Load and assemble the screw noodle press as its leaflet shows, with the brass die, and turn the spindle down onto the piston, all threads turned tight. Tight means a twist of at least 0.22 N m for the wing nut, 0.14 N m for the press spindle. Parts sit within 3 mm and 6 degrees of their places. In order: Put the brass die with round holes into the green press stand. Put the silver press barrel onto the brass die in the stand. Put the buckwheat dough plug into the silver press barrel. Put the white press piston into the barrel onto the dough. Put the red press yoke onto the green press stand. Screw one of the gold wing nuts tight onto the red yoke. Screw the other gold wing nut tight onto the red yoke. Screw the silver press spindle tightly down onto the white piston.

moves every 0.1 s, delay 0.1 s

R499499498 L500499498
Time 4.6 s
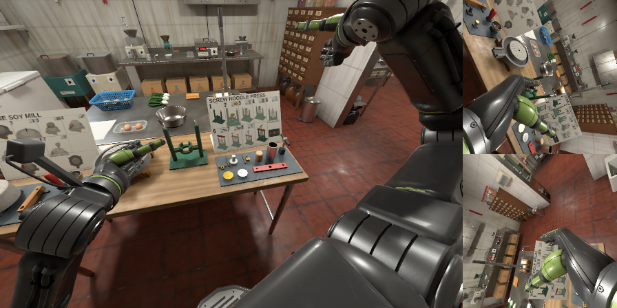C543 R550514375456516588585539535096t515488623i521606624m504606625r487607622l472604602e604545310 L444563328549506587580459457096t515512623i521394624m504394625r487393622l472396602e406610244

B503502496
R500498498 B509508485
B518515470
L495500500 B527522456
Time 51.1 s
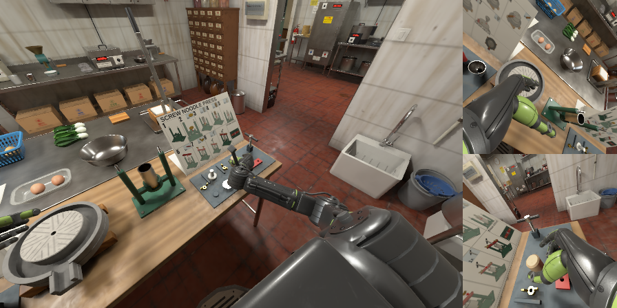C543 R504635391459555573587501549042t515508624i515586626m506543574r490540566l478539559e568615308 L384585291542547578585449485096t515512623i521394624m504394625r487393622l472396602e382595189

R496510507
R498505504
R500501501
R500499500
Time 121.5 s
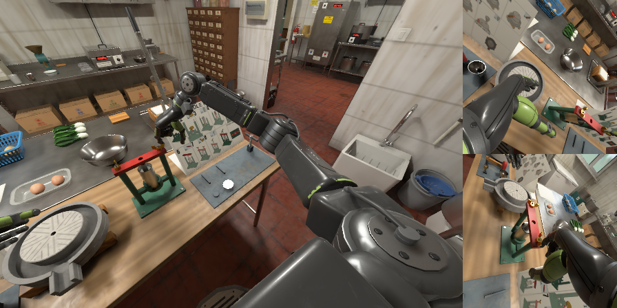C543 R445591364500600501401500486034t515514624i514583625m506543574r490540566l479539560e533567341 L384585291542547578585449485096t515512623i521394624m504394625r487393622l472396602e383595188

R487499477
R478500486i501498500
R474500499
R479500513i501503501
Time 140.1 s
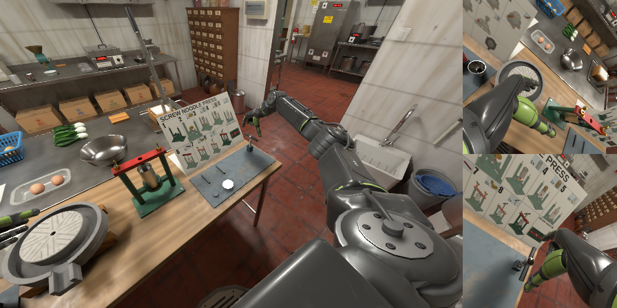C543 R524618424500600501433499575072t515488623i516606623m507544574r490540566l478539559e567572336 L384585291542547578585449485096t515512623i521394624m504394625r487393622l472396602e382595188

R501513495
R501516496501501501500
R501514497
R501509498500500500500
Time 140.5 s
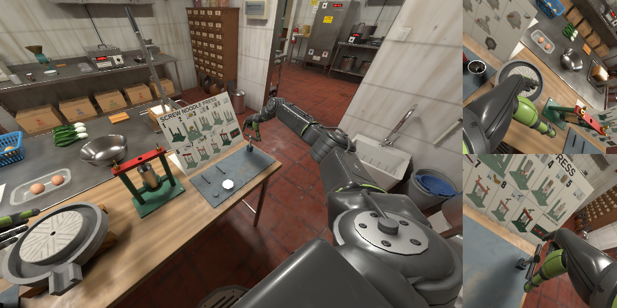C543 R524624423499600502434498575072t515488623i516606623m507544574r490540566l478539559e568575335 L384585291542547578585449485096t515512623i521394624m504394625r487393622l472396602e382595188

R500504499
hold
hold
hold
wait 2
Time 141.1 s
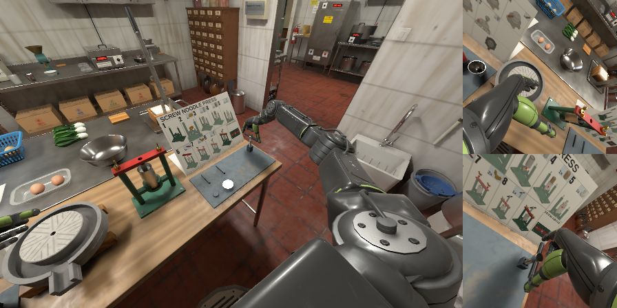C543 R524626423499600501434499575072t515488623i516606623m507544574r490540566l478539559e568575335 L384585291542547578585449485096t515512623i521394624m504394625r487393622l472396602e382595188

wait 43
Rt500509502i499489502
R500499499
Ri499490501
Rt500501501i500498501
Rt501510503i501490502m500500499r500500499l501500499
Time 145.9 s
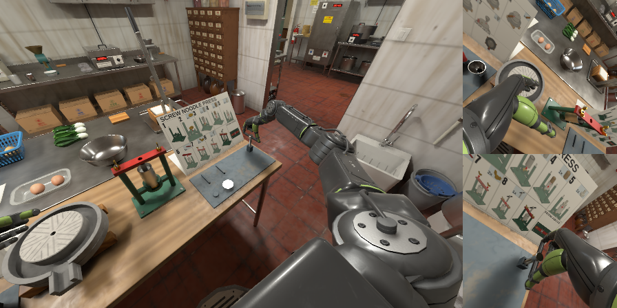C543 R524626423500600501434499575064t515492623i515598625m507544574r490540566l478539559e568575335 L384585291542547578585449485096t515512623i521394624m504394625r487393622l472396602e382595189

R500499499t501519504i501480502m500500497r500500497l501500497
R500499499500501500500t500525503i501474501
Rt500524503i501475501m500500497r500500497
Ri501475501m500500497r500500497l500500498
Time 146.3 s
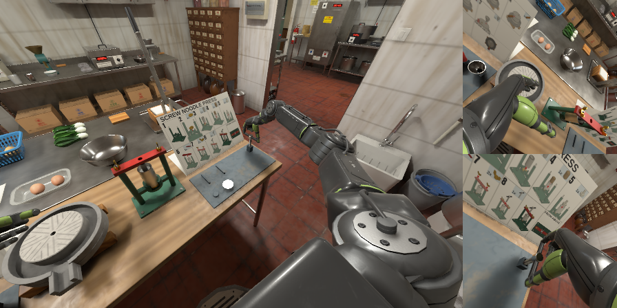C543 R524626423499600501434499576059t515496625i515596625m507544571r490540563l479539557e568575335 L384585291542547578585449485096t515512623i521394624m504394625r487393622l472396602e382595188

R501499498m500500497l500500498
Rm500500497r500500497l501501498
R501498499m500500497r500500497l501501498
R501494499
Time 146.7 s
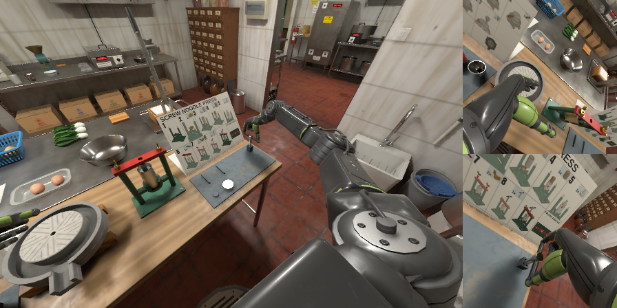C543 R524626423499600502434498576059t515496625i515596626m507544567r490540560l479540554e568575335 L384585291542547578585449485096t515512623i521394624m504394625r487393622l472396602e382595188

R500487498m500500497r500501497l500500498
R497475496500499499500e504487502
R493465493
R484463485500497500500m500501498r499501499l500501499
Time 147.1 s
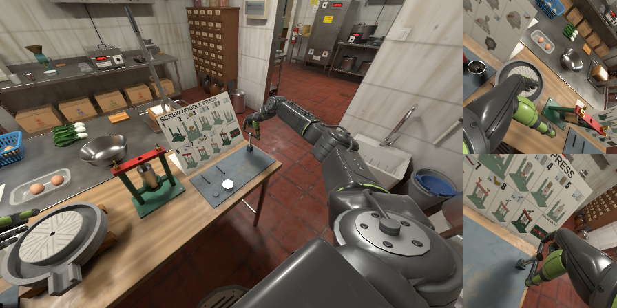C543 R522617422500600502434499575059t515496625i515596626m507544564r491541557l479540552e570571335 L384584291542547578585449485096t515512623i521394624m504394625r487393622l472396602e382595188

R474466476500495500500
R466471470500493500500
R463475468499493500500r500501499l500501499
R461477467499493500500
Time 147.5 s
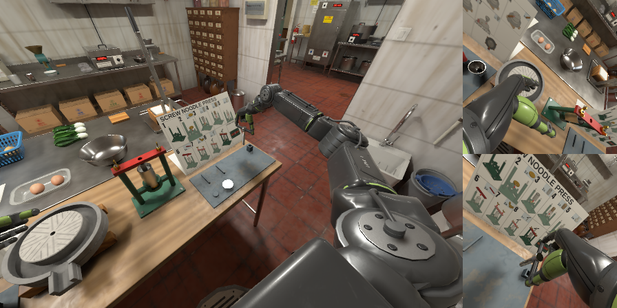C543 R509605410500600501427499569060t515496625i515596626m507545563r490542557l478541551e572568335 L384584291542547578585449485096t515512623i521394624m504394625r487393622l472396602e382595189

R461477467500492500500
R461477467500492500500
R462476467499492500500e487493506
R461476466499492500500e484492507
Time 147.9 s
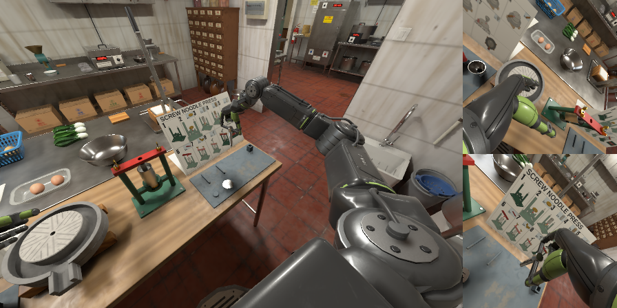C543 R492596396500600501420499560060t515496625i515596626m507545563r490542556l478542551e569566337 L384584291542547578585449485096t515512623i521394624m504394625r487393622l472396602e382595189

R462476467500493500500e482494507
R462477467500493500500e480494507
R462477467499493500500e475492508
R462477467499492500500e474492507
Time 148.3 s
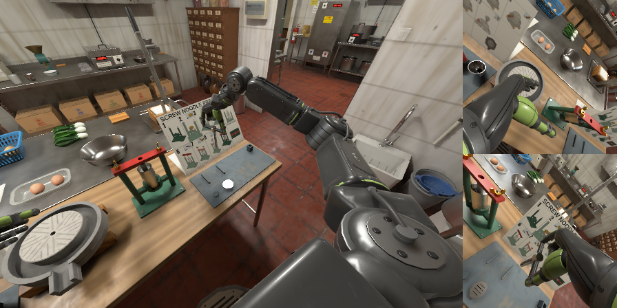C543 R475586383500600501414500551060t515496625i515596626m507545563r490542556l478542551e560563340 L384585291542547578585449485096t515512623i521394624m504394625r487393622l472396602e382595189

R462477467500492500500
R462476467500493500500t499521502i502475501r500501500
R462476467500493500500
R462477467500492500500
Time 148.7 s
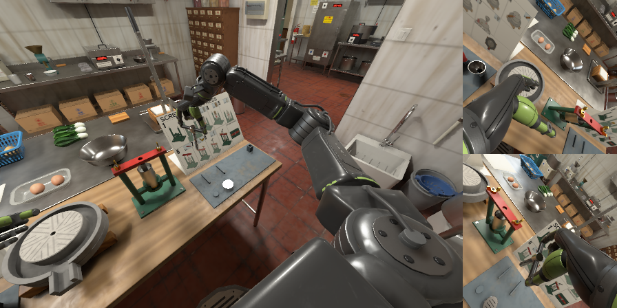C543 R458577369501600501409500541060t514495625i516595626m507545563r490543556l478542551e547559342 L384585291542547578585449485096t515512623i521394624m504394625r487393622l472396602e382595189

R463477467500492501500
R463477467499493501500
R463477468499493500500e463483497 Le500500500
R464480472500493500500t501522503
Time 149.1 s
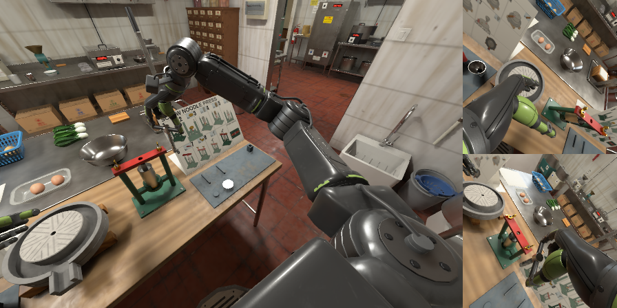C543 R441567355500600500405500530060t514495625i516595626m507545563r490543556l478542551e532553342 L384585291542547578585449485096t515512623i521394624m504394625r487393622l472396602e383595188

R465485477501494501500
R468494486
R471502496500499500500t502522503i500475501
R473507503
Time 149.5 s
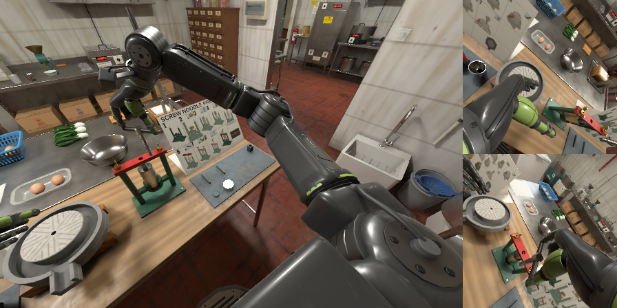C543 R427565349501600500403500525061t514495625i516595626m507545563r490543556l478542551e518550339 L384585291542547578585449485096t515512623i521394624m504394625r487393622l472396602e383595189

R476509505
R482507504
R489505503
hold
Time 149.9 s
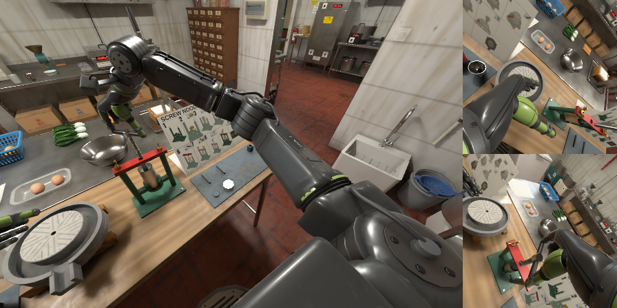C543 R418569350501600500403501525061t515494625i515595626m507545563r490543556l478542551e510550336 L384585291542547578585449485096t515512623i521394624m504394625r487393622l472396602e383595189

R501499500
hold
hold
hold
hold
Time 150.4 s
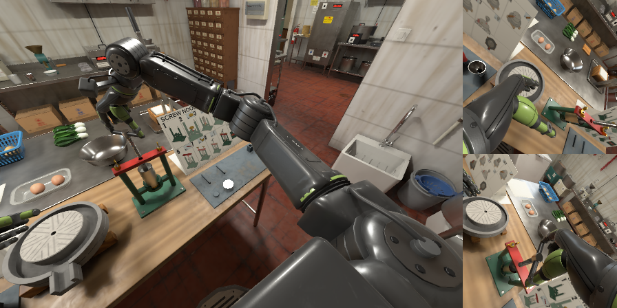C543 R418569351500600501403500525061t515494625i515595626m507545563r490543556l478542551e510550336 L384585291542547578585449485096t515512623i521394624m504394625r487393622l472396602e383595189

R503498500
hold
hold
hold
R503501499500500502500
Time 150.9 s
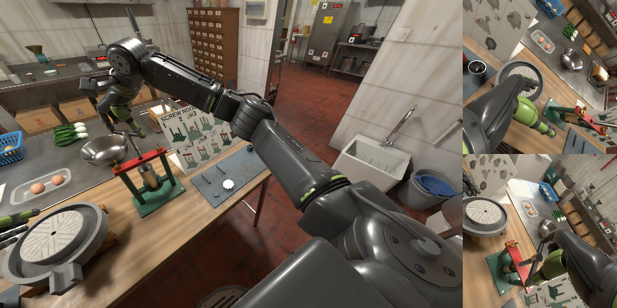C543 R418569351500600501403500525061t515494625i515595626m507545563r490543556l478542551e510550336 L384585291542547578585449485096t515512623i521394624m504394625r487393622l472396602e383595189

R503502499500500504500
R503501499
hold
R502499499500500501500
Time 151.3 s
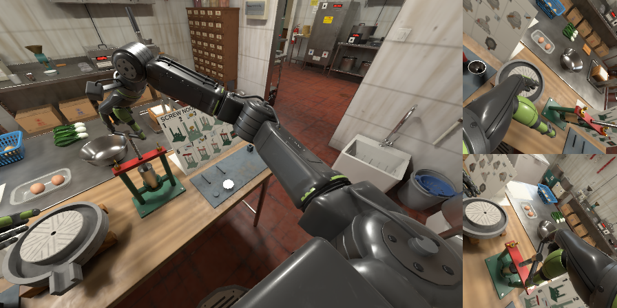C543 R418570350497600501403497525061t515494625i515595626m507545563r490543556l478542551e512552337 L384585291542547578585449485096t515512623i521394624m504394625r487393622l472396602e383595188

hold
R502498500
hold
R502498500
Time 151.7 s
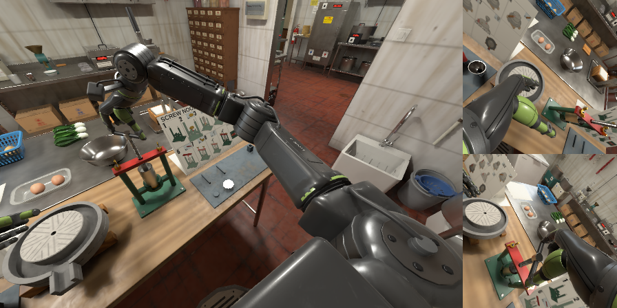C543 R418570351496600500403496525061t515494625i515595626m507545563r490543556l478542551e513553337 L384585291542547578585449485096t515512623i521394624m504394625r487393622l472396602e383595189

R502499500
R501500500
R501501500
R502503500
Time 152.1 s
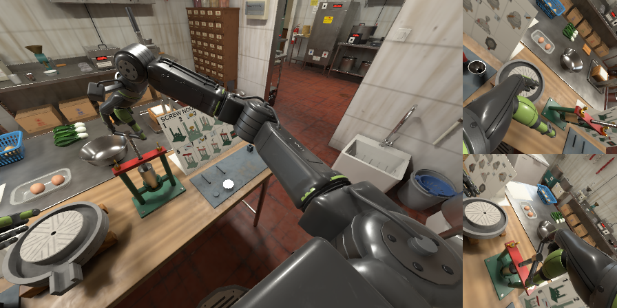C543 R418571351496600500403496525061t515494625i515595626m507545563r490543556l478542551e513553337 L384585291542547578585449485096t515512623i521394624m504394625r487393622l472396602e383595189

R502504500
R502504500
R502504499
R502498499
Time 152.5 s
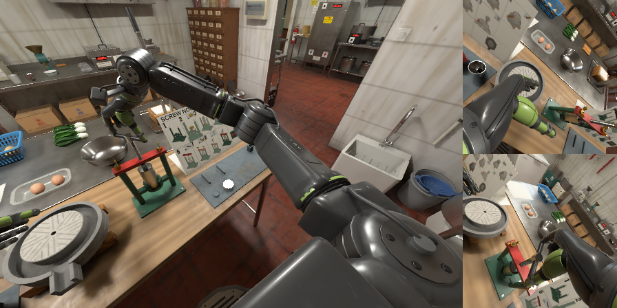C543 R418573351496600501403496525061t516494625i515595626m507545563r490543556l478542551e513554337 L384585291542547578585449485096t515512623i521394624m504394625r487393622l472396602e383595189

hold
hold
R502498500
hold
hold
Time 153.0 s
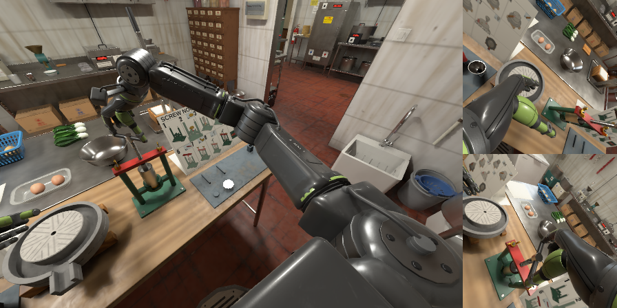C543 R418573351496600501403496525064t516492624i515597626m507545563r490543556l478542551e513554337 L384585291542547578585449485096t515512623i521394624m504394625r487393622l472396602e383595189

Rt499521503i501476501
R502499500t499510502i500489501
Rt500499500i500501500
Rt500498499i500503500
R502499499t500498499i500504500
R502500493500500498500t500498499i500507498m500499503r500499502l500499502
R504502487499500496500t499497499i500507498m500499507r500499504l500499503
R514501483i500506498m500499509r500497505l501498506
R524500488r500498506l500499504
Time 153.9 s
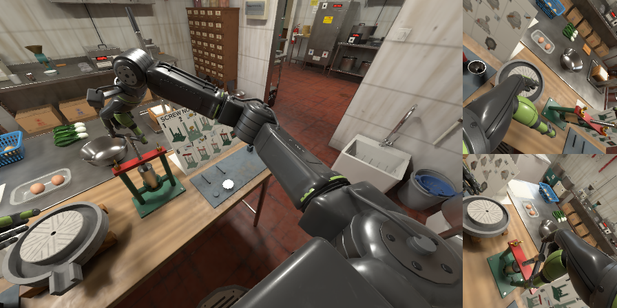C543 R419573347500600500403500525069t515490623i515603624m507544567r490542559l478541553e514555338 L384585291542547578585449485096t515512623i521394624m504394625r487393622l472396602e383595189

R521499508i500502499m499500505r500500504l500500503
R514499526i500499500r500501504l500500502
R519500528r500500502
R530500517m500500501r500500502
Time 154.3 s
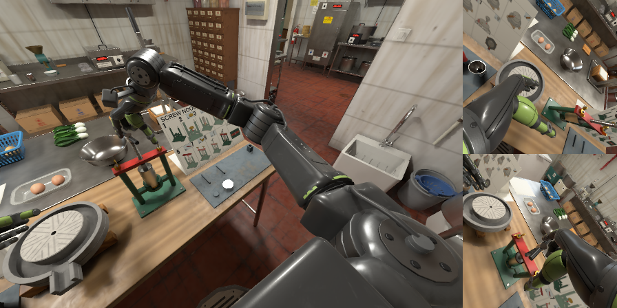C543 R427573352500600500403500525072t515488623i516606623m506543574r490541564l478540557e520556340 L384585291542547578585449485096t515512623i521394624m504394625r487393622l472396602e383595189

R536500498r500499501l500500501
R533499481i499498501
R518499469e514502502
R499500464i500497501l501499501e499497500
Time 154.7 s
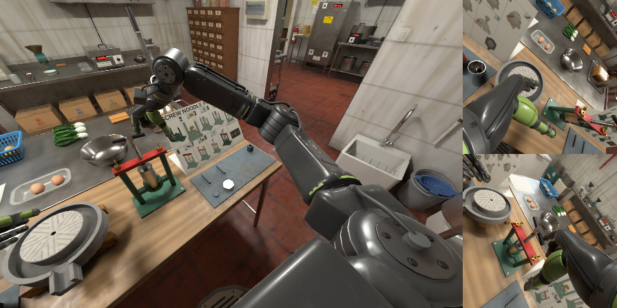C543 R440574350499600500403499525072t515488623i515607623m506543574r490540566l478540558e532559342 L384585291542547578585449484096t515512623i521394624m504394625r487393622l472396602e383595188

R480501471500499499500e479497497
R468501484i501499500e467498494
R466499502e467494493
R473499519i501502499e476492494
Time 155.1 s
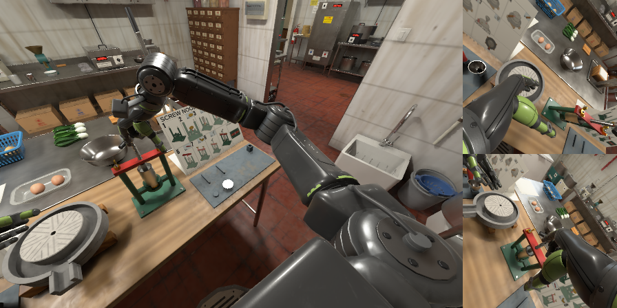C543 R430575340500600500403500524070t515488623i515602624m506543574r490540566l479539559e521557340 L384585291542547578585449485096t515512623i521394624m504394625r487393622l472396602e383596189

R489500531i501503499e489496497
R506499535i500501499
R523499528i500499500
R535499514i499497501
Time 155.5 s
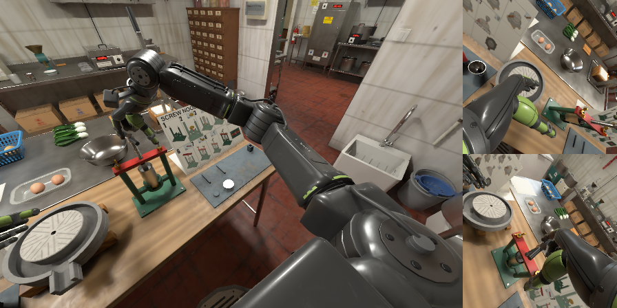C543 R426574351501600500403501524071t515488623i516604624m506543574r490540566l479539559e519555339 L384584291542547578585449485096t515512623i521394624m504394625r487393622l472396602e383595189

R536500494i499495502
R530500478i499493502
R513500467i500492502
R495500464
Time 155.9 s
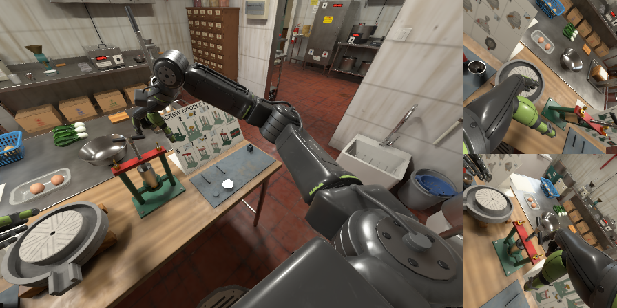C543 R440574349500600500403500525068t515488623i515600625m506543574r490540566l479539559e532559342 L384584291542547578585449484096t515512623i521394624m504394625r487393622l472396602e382595188

R478500473i501496501
R467500487
R467500506
R475499523
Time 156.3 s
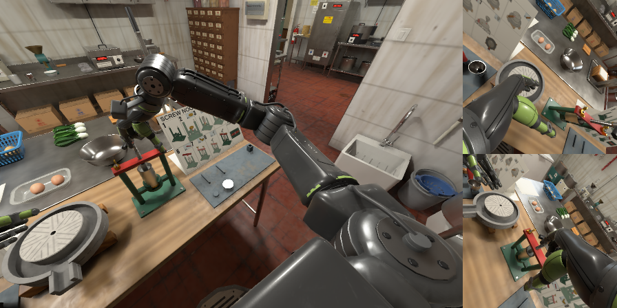C543 R429575340501600500403501524066t515488623i516593626m506543574r490540566l479539559e520557340 L384584291542547578585449485096t515512623i521394624m504394625r487393622l472396602e382595189

R492499533
R510499535
R527499526i499501500e522500506
R536500510
